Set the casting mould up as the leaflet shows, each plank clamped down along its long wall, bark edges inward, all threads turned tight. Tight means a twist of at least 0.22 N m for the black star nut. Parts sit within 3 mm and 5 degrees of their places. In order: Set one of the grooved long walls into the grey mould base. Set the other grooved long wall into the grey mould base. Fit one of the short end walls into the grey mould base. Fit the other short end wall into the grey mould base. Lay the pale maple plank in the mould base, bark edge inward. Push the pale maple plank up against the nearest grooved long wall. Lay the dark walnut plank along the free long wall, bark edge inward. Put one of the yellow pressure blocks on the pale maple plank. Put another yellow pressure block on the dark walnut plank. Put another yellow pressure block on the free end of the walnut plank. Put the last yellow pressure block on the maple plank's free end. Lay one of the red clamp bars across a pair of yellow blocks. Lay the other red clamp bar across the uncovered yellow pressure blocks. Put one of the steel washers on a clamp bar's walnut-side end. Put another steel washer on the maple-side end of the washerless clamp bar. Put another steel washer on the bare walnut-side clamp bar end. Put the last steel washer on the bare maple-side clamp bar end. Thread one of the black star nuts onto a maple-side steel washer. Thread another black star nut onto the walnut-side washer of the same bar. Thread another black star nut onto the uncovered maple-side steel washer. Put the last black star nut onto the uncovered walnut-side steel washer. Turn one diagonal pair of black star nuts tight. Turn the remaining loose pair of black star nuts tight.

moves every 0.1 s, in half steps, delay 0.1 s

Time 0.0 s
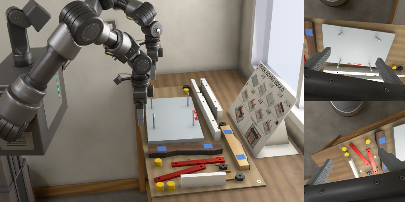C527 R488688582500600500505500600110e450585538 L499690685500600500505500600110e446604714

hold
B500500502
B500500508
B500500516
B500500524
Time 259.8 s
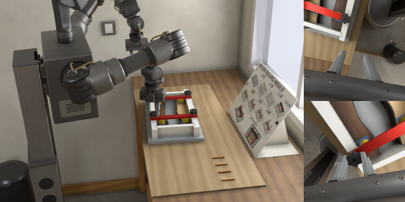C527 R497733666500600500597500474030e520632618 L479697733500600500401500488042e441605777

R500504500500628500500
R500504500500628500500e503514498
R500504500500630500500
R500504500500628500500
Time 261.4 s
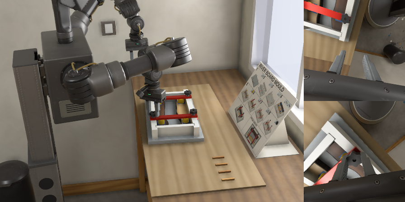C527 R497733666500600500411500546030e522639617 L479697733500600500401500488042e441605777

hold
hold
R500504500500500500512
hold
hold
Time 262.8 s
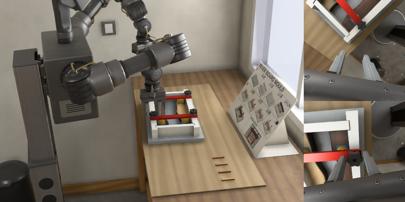C527 R497733666500600500402500479042e521635618 L487700731500600500420500441042e448607773

R499498498500372500500 L558520484499384498500e548520474
R498500501500374500500 L559520486501386497500
R500500500500372500500 L559522486502386499500
R500500500500370500500e489476509 L561524485500384500500
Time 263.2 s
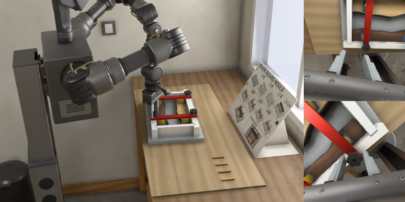C527 R497733666500600500463500407042e519631619 L501704728500600500495500400042e458610768

R502500499500370500500 L561522485500384500500
R500500500500372500500 L561520485502384499500
R497500499500370500500e487478510 L559520486502384499500e543528470
R500498500500370500500 L561522485501384497500e540528469
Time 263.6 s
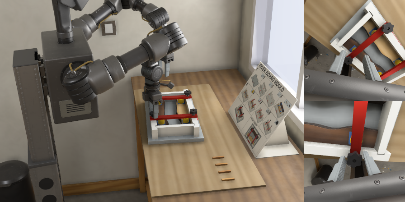C527 R497733666500600500548500412042e517627621 L513709725499600500567501426042e468617763

R500498500500370500500 L559522486501384497500e539532468
R500500500500372500500 L559522486500382500500e541538467
R500500500500374500500e498496501 L559520486500386500500e540538465
R500500500500372500500 L561522485500386500500e537524457
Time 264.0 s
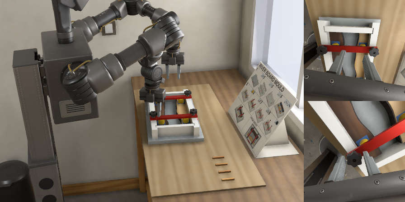C527 R497733666500600500598500480042e514622623 L524713723499600500600501496042e476623756

R500500500500370500500e502502496 L561522485502384499500e537524453
R499500498500372500500e502504496 L561520485502386499500e535530454
R499500498500372500500 L558520484502384499500e533530450
R500500500500372500500e500498500 L558520484501388497500e533528446
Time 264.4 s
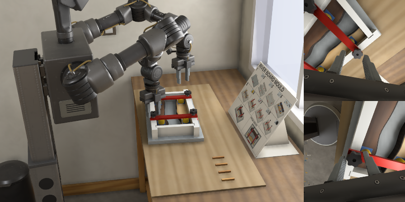C527 R497733666500600500578500563042e514622623 L536717720499600500574501567042e483629747

R500498500500372500500e500500500 L548518488501406497500e527528451
R500500500498378501500 L537514492499428498500e522522462
R500500500500418500500 L520508495500458500500e510510478
R500500500500464500500
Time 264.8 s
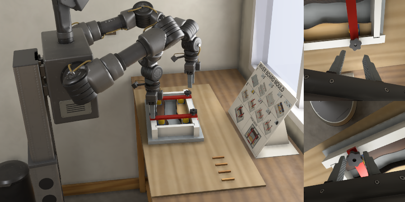C527 R497733666500600500515500599042e514621623 L545720718500600500527500596042e489634738

L500500500
hold
hold
R500500500 L481522504
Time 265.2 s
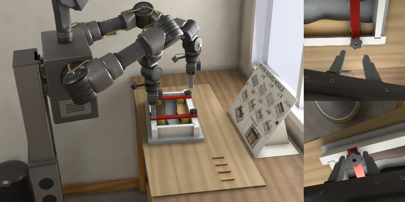C527 R497733666500600500499500600042e513621624 L546721718500600500520500598042e489635736

L465546507
L469562507
L486560504
L498540501
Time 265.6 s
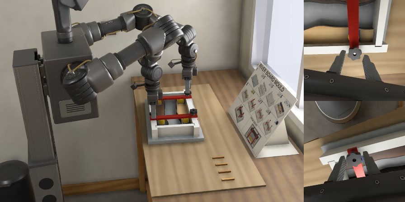C527 R497733666500600500499500600042e513621624 L541729719500600500520500598042e488638742

L501516497
hold
hold
hold
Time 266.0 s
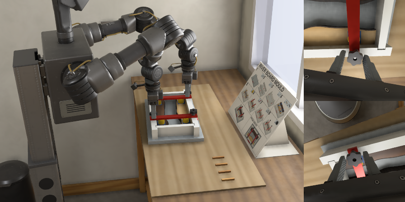C527 R497733666500600500499500600042e513621624 L541733718500600500520500598042e489642742

hold
R500500500500500500460 L500500500500500500460
R500500500500500500460 L500500500500500500460
R500498500500500500460 L500500500500500500460
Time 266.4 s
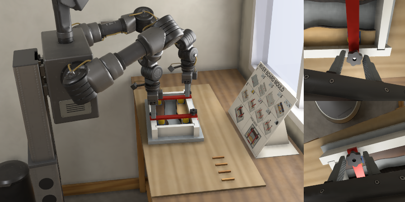C527 R497733666500600500499500600036e513621624 L541733718500600500520500598042e488642742

R500498500500500500469 L500500500499500498461
hold
L499500498500500500500
R500498500500508500500 L499500498500508500500
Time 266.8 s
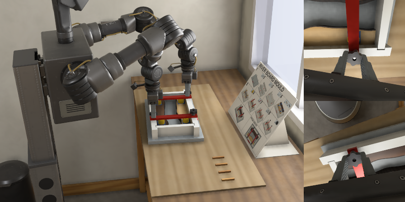C527 R497733666500600500499500600030e513621624 L541733719500600500520500598030e488642742

R500498500500546500500 L499500498500546500500
R500498500500588500500 L500500500500590500500e501478490
R500500500500612500500 L500500500500616500500
R500500500500618500500 L500500500500622500500
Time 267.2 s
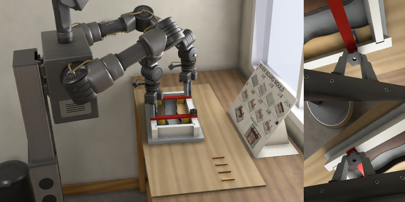C527 R497733666500600500537500593030e514622623 L541733719500600500556500583030e488640741

R500500500500620500500 L500500500500622500500
R500498500500620500500 L500500500500624500500e501494495
R500498500500622500500 L500500500500624500500e499504503
R500498500500622500500 L500500500500624500500
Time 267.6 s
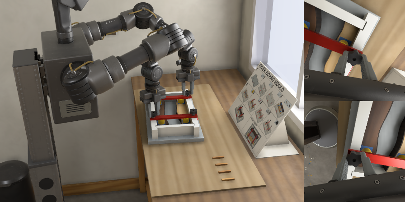C527 R497733666500600500593500538030e517627621 L541733718500600500599500514030e488636740

R501498502500620500500e508516493 L500500500500622500500e502502499
R501500502500620500500 L500500500500624500500e500500500
R501500502500620500500 L500500500500624500500e502504499
R501500502500622500500 L500500500500626500500e500500500
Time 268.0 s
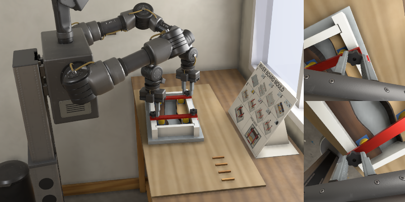C527 R497733666500600500591500459030e519631619 L541733718500600500577500436030e488637740

R501500502500620500500 L500500500500624500500e500500500
R501500502500620500500 L500500500500622500500e501498497
R503500501500622500500 L500500500500624500500e501498497
R503498501500620500500 L500500500500624500500e499502503
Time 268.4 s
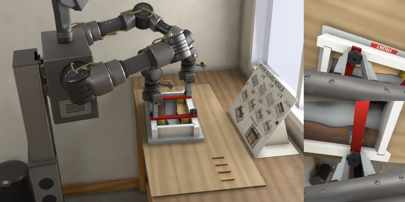C527 R497733666500600500531500405030e521635618 L541733719500600500504500400030e488637740

R503498501500618500500 L502500499500622500500e502504499
R502498499500620500500 L502500499500622500500
R502500499500620500500e498496501 L502500499500622500500e501498497
R502500499500620500500 L502500499500624500500e500500500
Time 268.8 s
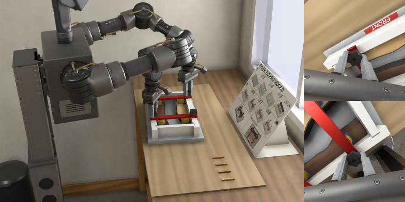C527 R497733666500600500462500407030e522639617 L541733719500600500436500423030e489636739

R502500499500620500500 L500500500500624500500e499502503
R502500499500622500500e498498501 L500500500500626500500e500500500
R502500499500622500500e496490505 L500500500500624500500
R502500499500618500500 L499500498500614500500
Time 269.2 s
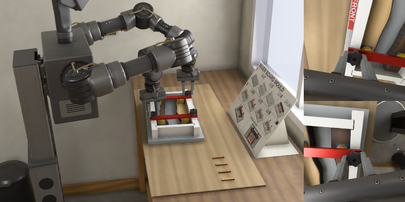C527 R497734666500600500406500465030e522639617 L541733719500600500400500497030e489636739

R502500499500620500500 L499500498500576500500
R502500499500614500500e502512499 L499500498500534500500
R502500499500576500500
hold
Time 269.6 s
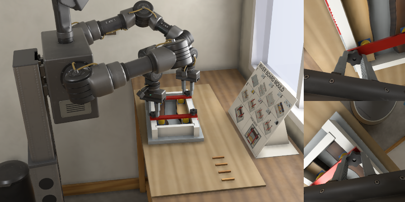C527 R497734666500600500413500549030e522640617 L541733719500600500413500549030e489634738

L499500498500500500500
R499498498500500500500
hold
hold
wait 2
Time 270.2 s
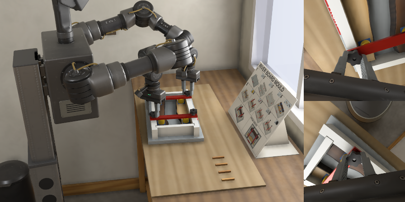C527 R497734666500600500417500555030e522640616 L541733719500600500413500549030e489633738

R500498500500500500512 L499500498500500500512
hold
hold
R499500498
R499500498500490500500 L501498502500492500500
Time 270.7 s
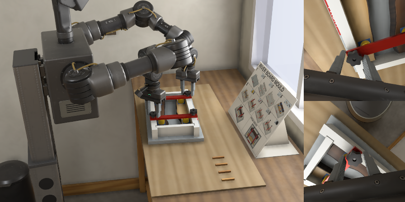C527 R497733666500600500417500556042e522640616 L541733718500600500413500549042e489634738

R500500500500450500500 L501498502500452500500
R500500500500406500500 L500500500500406500500
R500500500500380500500 L500500500500378500500
R500500500500372500500 L500500500500372500500
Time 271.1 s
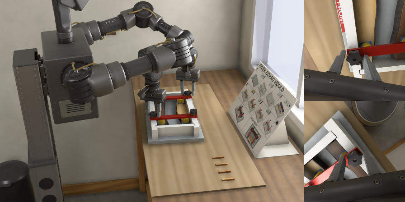C527 R497733666500600500404500528042e522639617 L541733718500600500402500521042e489635739

R500500500500372500500e490476511 L500500500500372500500
R500500500500372500500 L500500500500372500500
R500498500500372500500 L498500501500372500500
R498500501500370500500 L498500501502370499500e500518504
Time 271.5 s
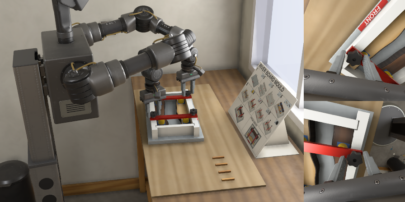C527 R498734666500600500416500445042e521635618 L541733718500600500421500439042e489641742

R500500500500370500500e489474509 L500500500502370499500e500506500
R500500500500372500500 L501500497500374500500e501498497
R499498498500374500500 L499498498500374500500e500500500
R497498499500372500500 L500498500500372500500e500500500
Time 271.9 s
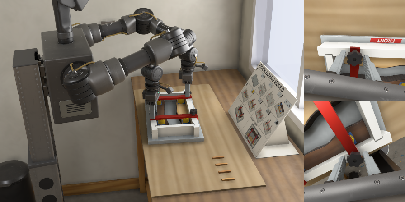C527 R498734666500600500489500401042e519631619 L541733719500600500496500400042e488644742

R500500500500372500500 L500500500500370500500e500500500
R500500500500370500500 L500500500500370500500e500498500
R500500500501370502500 L499500498500372500500e500498500
R500500500501372502500 L499500498500372500500e500500500
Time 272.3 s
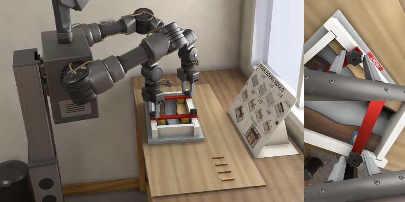C527 R497734666500600499569500427042e516626622 L541733719500600500574500433042e488644742

R499500498500372500500 L500500500500372500500e500502500
R500498500502372499500 L500500500500372500500e500502500
R500498500500370500500e500498500 L500500500500370500500e500500500
R500500500500372500500 L500500500500372500500e500500500
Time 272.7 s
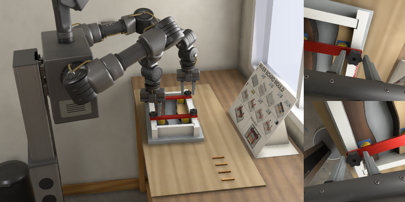C527 R497734666500600500600500507042e514622624 L541733718500600500599500513042e488644743

R500500500500372500500e502502499 L500500500500372500500e500502500
R500500500500370500500e502502499 L500500500500370500500e500500500
R500498500500372500500 L497498499500370500500e500498500
R500500500500380500500e503504498 L499498498500380500500e499500498
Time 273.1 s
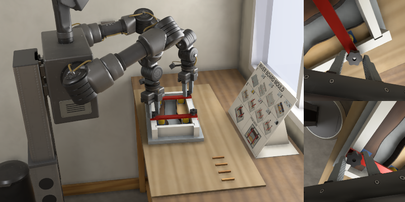C527 R497734666500600500568500574042e514622623 L541733719500600500563500578042e488644743

R499500498500420500500 L500500500500420500500
R499500498500464500500
R500500500 L500500500
L499500498500500500500
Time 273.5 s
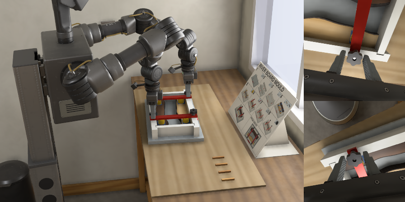C527 R497733666500600500506500600042e514622623 L541733719500600500499500600042e488644743

hold
hold
R500500500500500500460 L500500500500500500460
R500500500500500500460 L500500500500500500460
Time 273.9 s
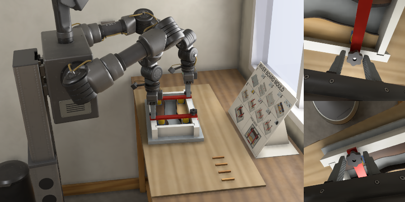C527 R497733666500600500506500600042e514622623 L541733718500600500499500600042e488644743

R500500500500500500460 L500500500500500500460
R500500500500500500467
hold
hold
R500500500500526500500 L499500498500526500500
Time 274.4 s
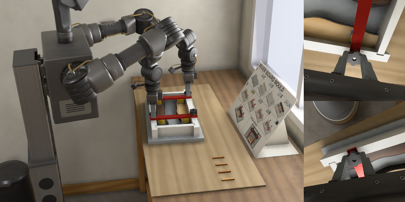C527 R497734666500600500506500600030e514622623 L541733719500600500499500600030e488644743

R500500500500572500500 L499500498500572500500
R500500500500612500500 L499500498500612500500
R500500500500626500500 L499500498500624500500e499470491
R500500500500628500500 L500500500500628500500
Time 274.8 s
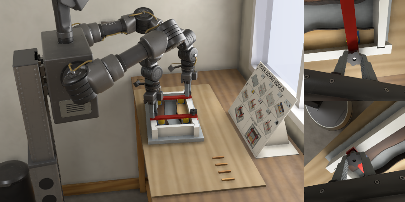C527 R497734666500600500545500589030e516625622 L541733719500600500538500592030e488642742

R500500500500630500500 L500500500500628500500
R500500500500630500500 L500500500500628500500
R500500500500628500500 L500500500500628500500e501492495
R501500502500628500500 L500500500500628500500e500500500
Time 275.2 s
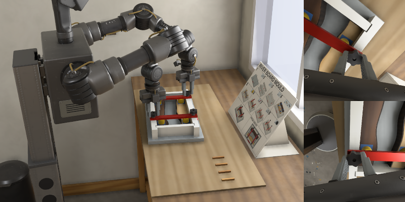C527 R497734666500600500597500522030e518630620 L541733718500600500595500530030e488637740

R501500502500630500500 L500500500500628500500e502504499
R501500502500630500500 L500500500500628500500e502502496
R501500502500630500500 L500500500500628500500e502504499
R501500502500630500500 L500500500500628500500
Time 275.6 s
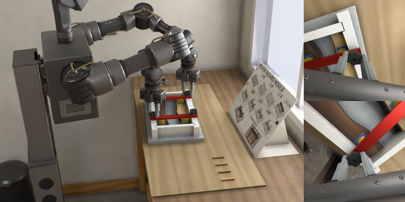C527 R497734666500600500580500440030e520635618 L541734718500600500585500447030e488637740

R501500502500630500500 L500500500500628500500e501498497
R503500501500628500500e504516495 L500500500500628500500e502504499
R503500501500628500500e502506499 L500500500500628500500e499506503
R502500499500628500500e498494501 L500500500500626500500e500500500
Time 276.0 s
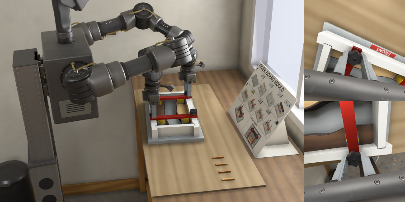C527 R497734666500600500504500400030e522639617 L541734719500600500514500401030e488637740

R502500499500628500500 L500500500500628500500e501496497
R502500499500630500500e500504500 L502500499500628500500e501498497
R502500499500628500500e498494504 L502500499500628500500e498500501
R502500499500628500500 L502500499500628500500e500502500
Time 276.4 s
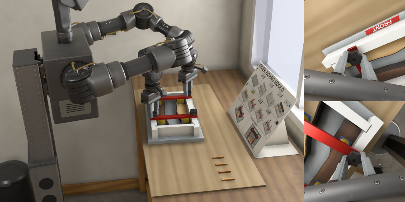C527 R497734666500600500435500424030e522639617 L541734719500600500442500419030e489637739

R502500499500628500500e500504500 L500500500500626500500e500502500
R502500499500630500500e496494505 L502500499500628500500
R502500499500630500500 L502500499500630500500
R502500499500602500500 L499500498500602500500
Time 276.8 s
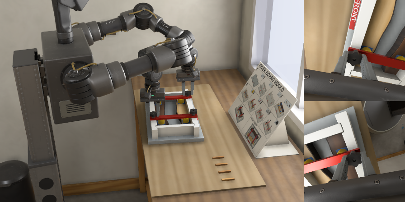C527 R497734666500600500401500513030e522639617 L541734719500600500400500502030e489636739

R500500500500556500500 L499498498500556500500
hold
hold
hold
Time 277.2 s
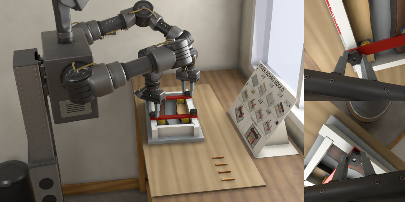C527 R497734666500600500417500556030e522640617 L541734719500600500412500547030e489633737

R500500500500500500512 L499498498500500500512
hold
hold
R499500498
L500500500
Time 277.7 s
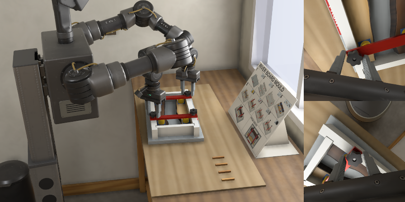C527 R497734666500600500417500556042e522640617 L541734718500600500412500547042e489633737

hold
R500500500500474500500e496488505 L501500502500472500500
R500500500500426500500 L500500500500426500500
R500498500500388500500 L500500500500388500500
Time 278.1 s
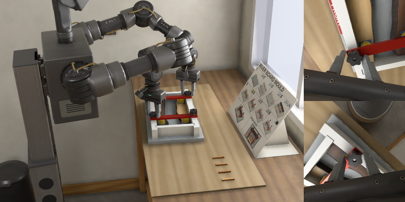C527 R497734666500600500412500547042e522640617 L541733718500600500407500537042e489633737

R500500500500374500500 L500500500500376500500
R500500500500374500500e491474508 L500500500500374500500
R500500500499372498500 L500500500502372499500
R500498500500370500500 L500500500502370499500
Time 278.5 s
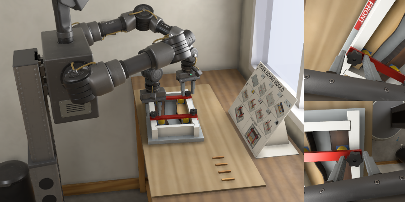C527 R497734666500600500406500465042e521636618 L541734718500600500411500455042e489639740

R497498499500372500500 L498500501500372500500
R499500498500372500500e491476508 L498500501500372500500e497516506
R500500500500370500500 L500500500500372500500e499506503
R500498500500370500500 L499500498500370500500e500500500
